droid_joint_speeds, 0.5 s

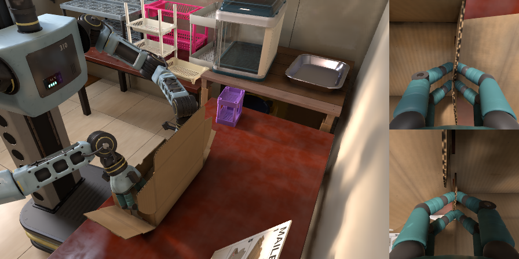R joints 40 51 -58 118 32 -83 -23, 498 -209 676, 50 -8 -86, 16 99 0, 0, tips 19 -4 129, 19 8 131, -19 5 131, -19 -3 128. L joints 58 16 -66 73 57 -92 -50, 521 72 636, 1 0 -100, 17 99 0, 0, tips 18 6 130, 19 -7 130, -19 -6 131, -19 7 131. Torso joints 502. Base. Camera 796 -640 1352, -25 75 -61, 94 34 2

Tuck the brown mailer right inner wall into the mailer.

[0.00, 0.00, 0.00, 0.00, 0.00, 0.00, 0.00, 1.00, 0.000, 0.000, 0.000, 0.000, 0.000, 0.000, 0.000, 0.000, 0.000, 0.000, 0.000, 0.000, 0.03, -0.04, -0.20, 0.16, -0.31, -0.06, 0.23, 1.00, 0.000, -0.034, -0.027, 0.000, 0.043, -0.051, 0.000, 0.044, -0.050, 0.000, -0.043, -0.050, 0.000, 0.000, 0.000, 0.000]
